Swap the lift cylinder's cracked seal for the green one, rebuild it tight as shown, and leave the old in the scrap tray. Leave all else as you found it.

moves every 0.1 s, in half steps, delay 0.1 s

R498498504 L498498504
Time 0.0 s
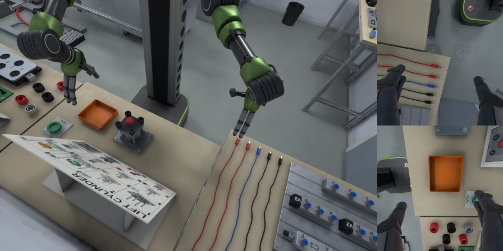C555 R415646388500600500465500406126t500425646i512574647m488574647e408563454 L567646364500600500535500594126t500575645i512426647m488426647e532571427

hold
hold
hold
R500498504
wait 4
Rt500501500i500499500m500499500
R500498506498508500500t500509500i500491500m500491500
R502500506498516500500t500512500i500488500m500488500
R506500508496528502500t500511499i500489499m500489499
R508500510496536502500t500510499i500490499m500490499
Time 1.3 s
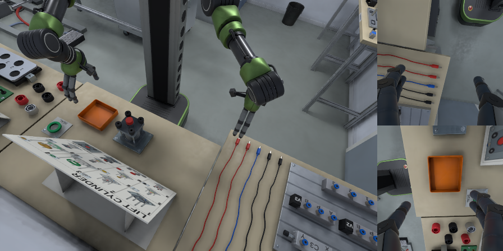C555 R415646388500600500459500409111t500435646i512563647m488563647e408564455 L567646364500600500535500594126t500575645i512426647m488426647e532571427

R510498514496542502500t500511500i500489500m500489500
R508496514496546502500t500512500i500488500m500488500
R508494516496548502500t500512500i500488500m500488500
R508492518498548502500t500512500i500488500m500488500
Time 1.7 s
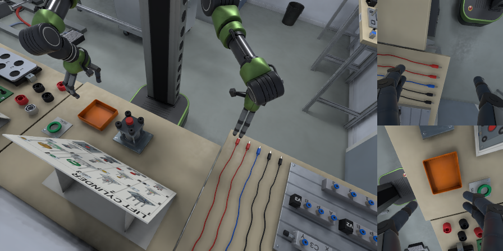C555 R417646390498600498438497422084t500449645i512550647m488550647e408569461 L567646364500600500535500594126t500575645i512426647m488426647e532571427

R508488522498548502500t500512500i500488500m500488500 L500496502
R508484522498546500500t500512500i500488500m500488500
R506484524498546500500t500512500i500488500m500488500
R506482526500548500500i500493500m500493500
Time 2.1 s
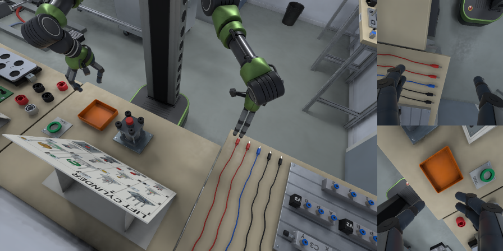C555 R418644393496600498419495442055t500464646i512535647m488535647e408575469 L567646364500600500535500594126t500575645i512426647m488426647e532570427

R506480530500548500500t500510498i500493499m500493499
R506478530500548500500t500503500i500497500m500497500
R506478532500548500500t500508498i500494499m500494499
R506478532500548500500t500519494i500484496m500484496
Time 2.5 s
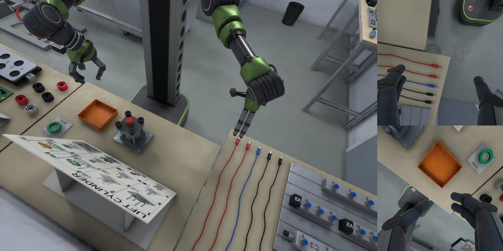C555 R419641397495600499405495468038t500473645i512528646m488528646e407580478 L567646364500600500535500594126t500575645i512426647m488426647e532570427

R506476534500546500500t500503500i500497500m500497500
R506476534500546502500t500493502i500503501m500503501
R506476534500548502500i500507502m500507502
R506478532500548500500t500494502
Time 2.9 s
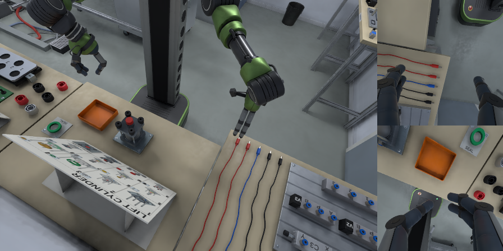C555 R420637402494600501400494495030t500476644i512523646m488523646e408584487 L567646364500600500535500594126t500575645i512426647m488426647e532570427

R506478532500548500500
R506480532500546500500
R506480530498546500500
R504482528498544500500
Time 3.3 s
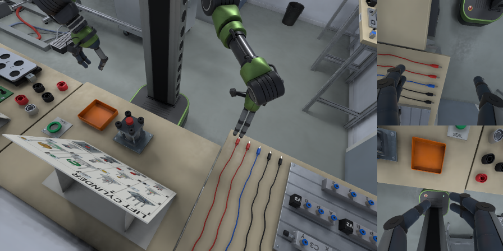C555 R422633408494600503403494524036t500473646i512526646m488526646e408587495 L567646364500600500535500594126t500575645i512426647m488426647e532570427

R504486522498536500500
R502490516498526500500
R502494510498514500500
R500496506
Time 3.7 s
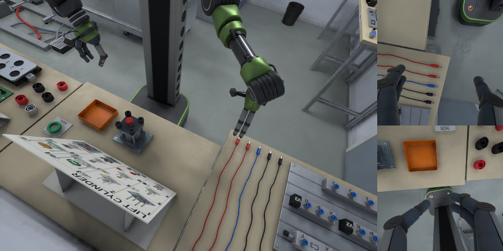C555 R422631411495600503410494543036t500473646i512526646m488526646e408589502 L567646364500600500535500594126t500575645i512426647m488426647e532570427

hold
hold
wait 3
R498498506
hold
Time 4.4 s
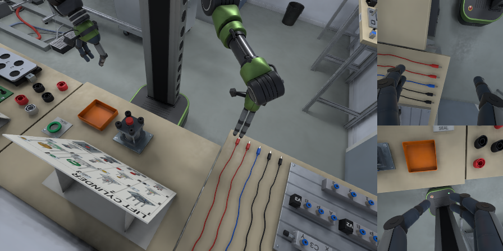C555 R423631411495600502411494544036t500473646i512526646m488526646e408589503 L567646364500600500535500594126t500575645i512426647m488426647e532570427

hold
hold
hold
B504505500
B510515500
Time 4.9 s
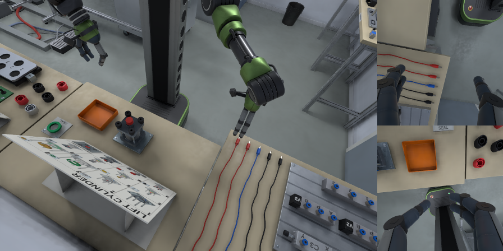C555 R422631411495600502411494544036t500473646i512526646m488526646e408589503 L567646364500600500535500594126t500575645i512426647m488426647e532570427

B516526500
B522535501
B528542501
B532549501
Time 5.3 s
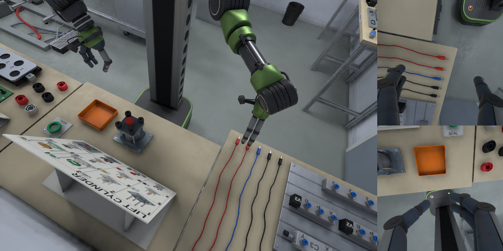C555 R430631400495600502410495544036t500473646i512526646m488526646e415589494 L575645353500600500535500594126t500575645i512426647m488426647e539570417

B534553501
B535554501
B535554500
B534551500
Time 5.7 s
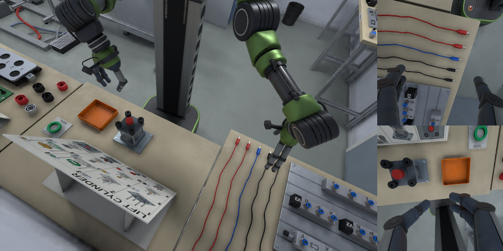C555 R448631377495600502410494544036t500473646i512526646m488526646e431589472 L592646331500600500535500594126t500575645i512426647m488426647e555570396

B531547501
B526540501
B521532500
B515523500
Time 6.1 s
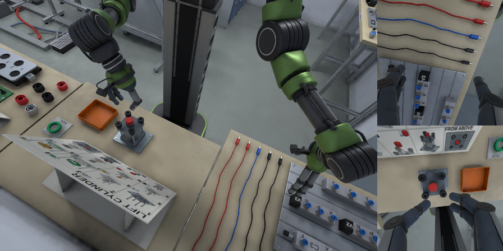C555 R462631359495600503410494544036t500473646i512526646m488526646e446589453 L606646312500600501535500594126t500575645i512426647m488426647e569571377

B508512500
hold
hold
hold
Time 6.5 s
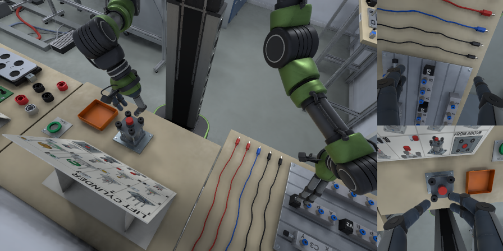C555 R464631355495600502410494544036t500473646i512526646m488526646e450589447 L609646308500600500535500594126t500575645i512426647m488426647e573571372

hold
hold
hold
hold
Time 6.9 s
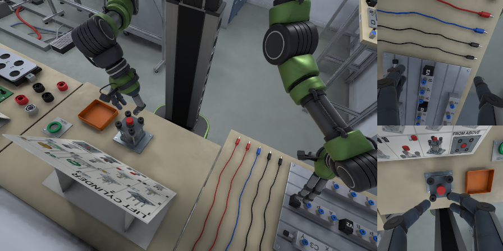C555 R464631355495600502410494544036t500473646i512526646m488526646e450589447 L609646308500600500535500594126t500575645i512426647m488426647e574570371

hold
hold
hold
hold
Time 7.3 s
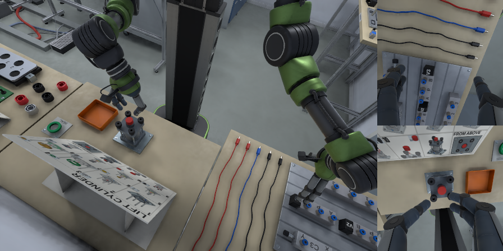C555 R464631355495600502410494544036t500473646i512526646m488526646e450589447 L609646308500600500535500594126t500575645i512426647m488426647e574570371

hold
R498516500
R496534502
R492560504
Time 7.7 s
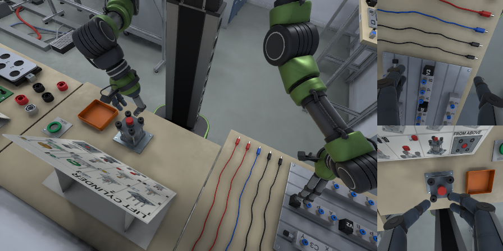C555 R464632355495600502410494544036t500473646i512526646m488526646e450589447 L609646308500600500535500594126t500575645i512426647m488426647e574570371

R492574504
R494572504
R496558504
R498536502
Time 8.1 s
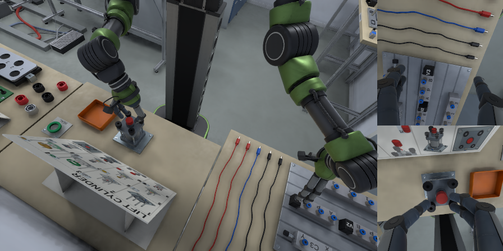C555 R463644355495600503410494544036t500473646i512526646m488526646e450589448 L609646308500600500535500594126t500575645i512426647m488426647e573570371

hold
hold
hold
R500498504500502498500
hold
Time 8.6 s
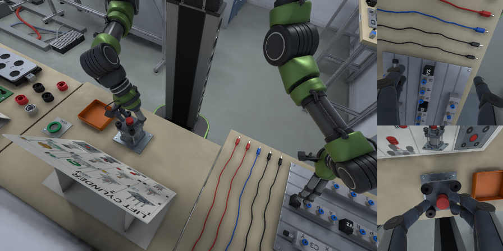C555 R463647355495600502410494544036t500473646i512526646m488526646e450589448 L609646308500600500535500594126t500575645i512426647m488426647e574570371

hold
hold
R498500502t500509499i500492500m500492500
R496502504t500513499i500489500m500489500
Rt500512500i500489500m500489500
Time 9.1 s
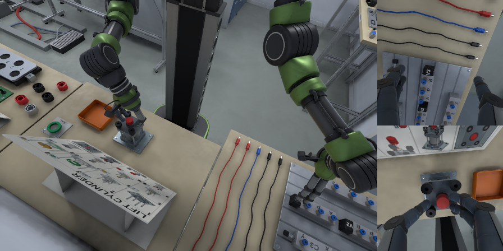C555 R463647355496600503411495545032t500475646i512524646m488524646e450589448 L609646308500600500535500594126t500575645i512426647m488426647e574570371

R498500504t500502499i500499499m500499499
Rt500506496i500495497m500495497
Rt500514492i500489495m500489495
Rt500516492i500488495m500488495
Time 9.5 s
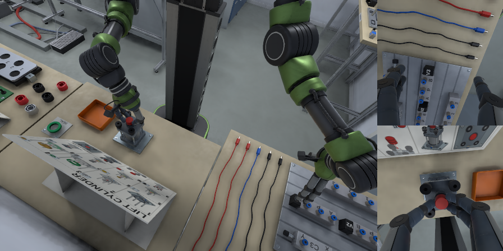C555 R463648355496600503411495545019t500483645i512519646m488519646e450589448 L609646308500600500535500594126t500575645i512426647m488426647e574570371

R500492502t500517493i500485495m500485495
R498480502t500516494
R498464502
R498452502t500516493
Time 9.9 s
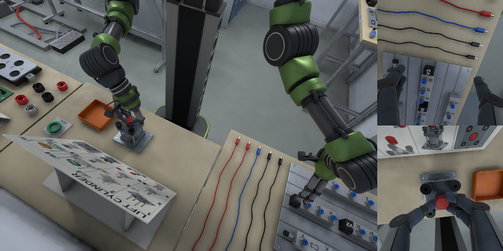C555 R463647355496600503411495545016t500484643i512517646m488517646e450589448 L609646308500600500535500594126t500575645i512426647m488426647e574570371

R498446506
R494454520
R488468540
R477502570
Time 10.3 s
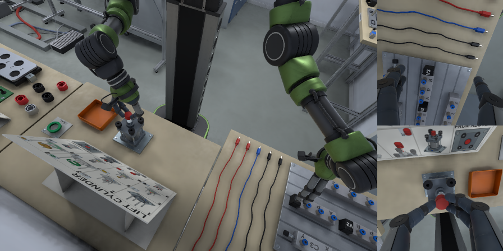C555 R463639356496600502411495545016t500484644i512517646m488517646e450589449 L609646308500600500535500594126t500575645i512426647m488426647e574570371

R469526592
R463550606
R463564608
R465580604
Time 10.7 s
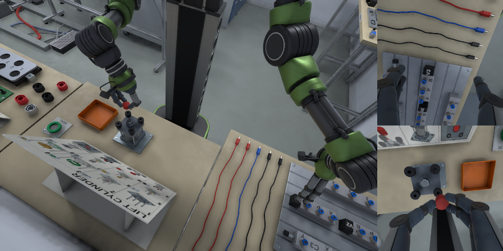C555 R458642369496600502411495545016t500484644i512517646m488517646e450591462 L609646308500600500535500594126t500575645i512426647m488426647e574570371

R469590596
R473602584500500502500
R477608570
R483606550
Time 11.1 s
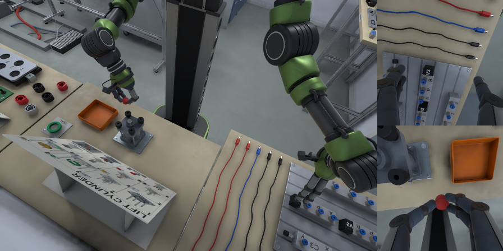C555 R453656385496600502411495545016t500484644i512517646m488517646e451590477 L609646308500600500535500594126t500575645i512426647m488426647e574570371

R490596532
R494572516
R498548508
R498524504
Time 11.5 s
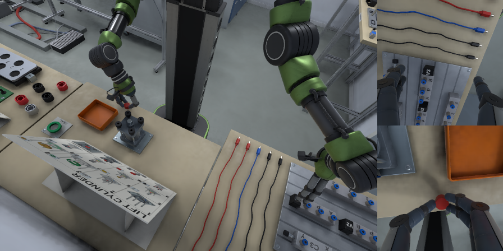C555 R451673392495600503411494545016t500484644i512517646m488517646e452589479 L609646308500600500535500594126t500575645i512426647m488426647e574570371

hold
hold
hold
R500500502t500508497i500493498m500493498
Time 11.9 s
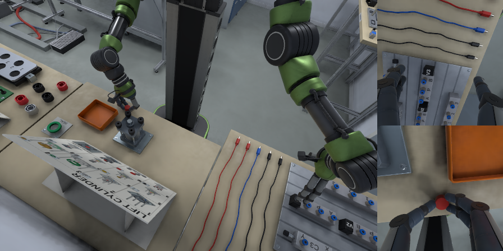C555 R451676392495600502411494545016t500484644i512517646m488517646e452590478 L609646308500600500535500594126t500575645i512426647m488426647e574570371

R500498502t500501500i500499500m500499500
Rt500499500i500501500m500501500
R498492502t500498500i500502500m500502500
R498476502t500497500i500504500m500504500
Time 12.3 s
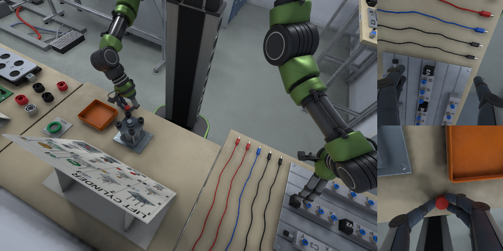C555 R451676392495600502411494545019t500482644i512519646m488519646e452590478 L609646308500600500535500594126t500575645i512426647m488426647e574570371

R498462502t500495500i500505500m500505500
R500466504t500494501i500505500m500505500
Rt500495501i500503500m500503500
hold
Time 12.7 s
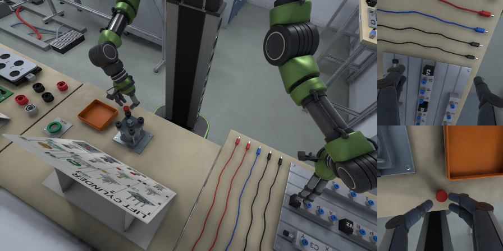C555 R451671392495600502411495545030t500477645i512524646m488524646e453589480 L609646308500600500535500594126t500575645i512426647m488426647e574570371

hold
Rt500499500
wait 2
R498480500500504500500t500503500i500497500m500497500
R498456496500508498500t500511500i500489500m500489500
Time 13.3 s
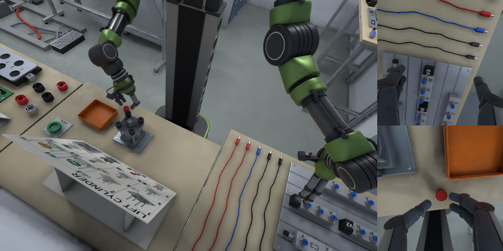C555 R451671392495600502411494545033t500475645i512525646m488525646e453589480 L609646308500600500535500594126t500575645i512426647m488426647e574570371

R500424484498518498500i500489500m500489500
R502404472498528498500t500502500i500499500m500499500
R503394450498536498500t500506498i500495499m500495499
R505396430498542498500t500503500i500497500m500497500
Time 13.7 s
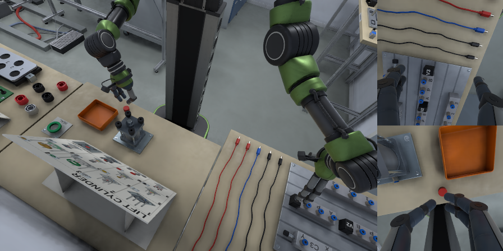C555 R451658388496600502417496555017t500483645i512517646m488517646e453589481 L609646308500600500535500594126t500575645i512426647m488426647e574570371

R505408408498548498500i500496500
R505422394498552498500t500501500i500498500m500498500
R507440384496556498500t500512495i500490496m500490496
R507460380496560498500t500502499i500498499m500498499
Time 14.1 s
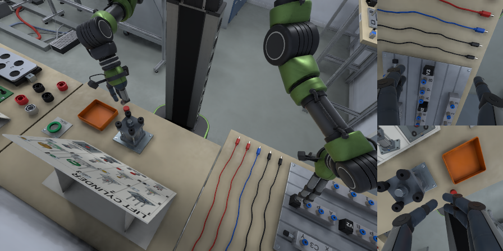C555 R452643372498600502435497576008t500487644i512513646m488513646e451590473 L609646308500600500535500594126t500575645i512426647m488426647e574570371

R507486390496560498500t500508497i500493498m500493498
R507510408496558498500t500497502i500502501m500502501
R505528442496544498500t500504499i500497499m500497499
R502536472496528498500t500494503i500504502m500504502
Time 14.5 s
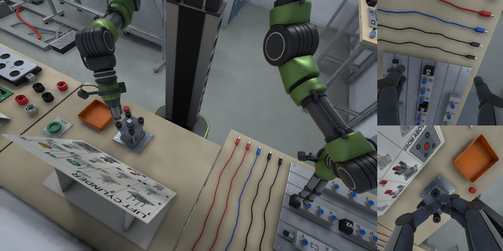C555 R453641354499600501465499594000t500493643i512508644m488508644e449590457 L609646308500600500535500594126t500575645i512426647m488426647e574570371

R500528494i500504502m500504502
R498516502
hold
hold
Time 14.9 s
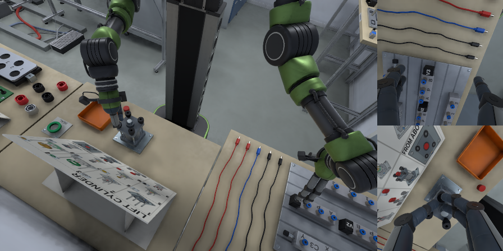C555 R453645351500600500473500596005t500488645i512511646m488511646e449590455 L609646308500600500535500594126t500575645i512426647m488426647e574570371

hold
R498508502
R498518502500492500500
R498522504500458500500
R498520504500416500500
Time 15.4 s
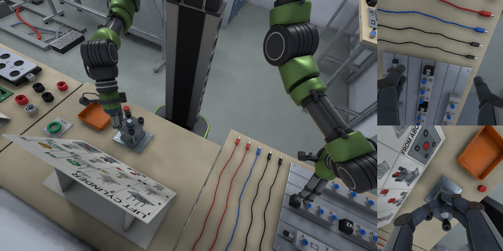C555 R453647351500600500472500596006t500488645i512511646m488511646e449590455 L609646308500600500535500594126t500575645i512426647m488426647e574570371

R498520506500382500500
R500518502500362500500
R500518502498352498500i500504503m500505503
R500516500500348496500t500503499i500502502m500502502
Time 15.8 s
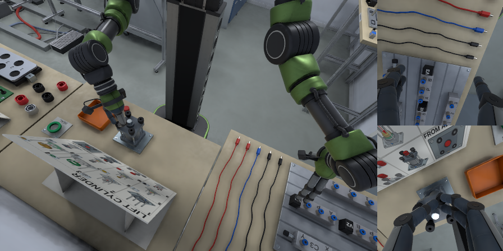C555 R453647352499600501424499565004t500488645i512509644m488508644e448589449 L609646309500600500535500594126t500575645i512426647m488426647e574570371

R500514502500348496500t500507498i500499501m500499501
R500510502502350496500t500510496i500497500m500497500
R502498500502418496500t500508497
R504482498502516498500t500505498i500499500
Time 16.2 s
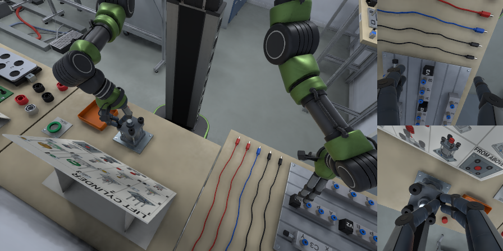C555 R453647352499600499402499482000t500492644i512508644m488506644e446586435 L609646309500600500535500594126t500575645i512426647m488426647e574570371

R504476498500596498500t500502499i500501501m500502501
R500478500498636498500t500494502i500504503m500506503
R500488506498646498500
R500494504498650498500
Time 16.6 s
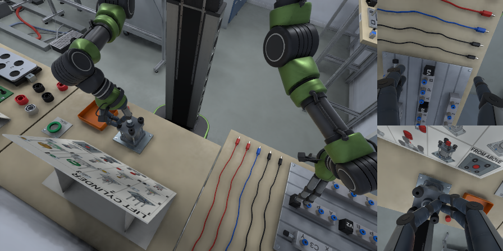C555 R454645351499600500401499512000t500493643i512509645m488508645e447587440 L609646308500600501535500594126t500575645i512426647m488426647e573571371

R500500500498648500500
R498508498498644500500i500501500
R498514496496592500500
R500522498496504500500
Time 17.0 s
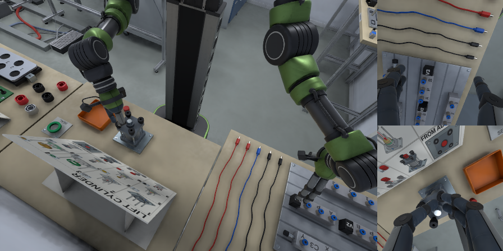C555 R454645352500600502446498584006t500488645i512511647m488511647e449590452 L609646309500600500535500594126t500575645i512426647m488426647e574570371

R500524502496426500500
R500518506498378500500
R500518504498358500500
R500516502500350498500
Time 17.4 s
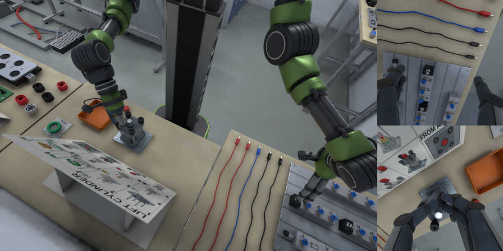C555 R454647352499600500431499573005t500488645i512511645m488509645e449589450 L609646309500600500535500594126t500575645i512426647m488426647e574570371

R500514500500348496500m500504502
R498512498500348496500i500502502
R500506498500378496500i500502503m500505503
R504490498502466496500i500504503m500507503
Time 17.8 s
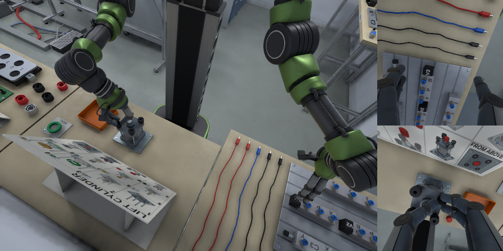C555 R454647352499600499400499493003t500488645i512509645m488508644e446586437 L609646309500600500535500594126t500575645i512426647m488426647e574570370

R506480498502558498500i500505504m500508504
R504480500500620498500m500507503
R502484504498642498500i500500499m500502501
R500492504498648498500m500498499
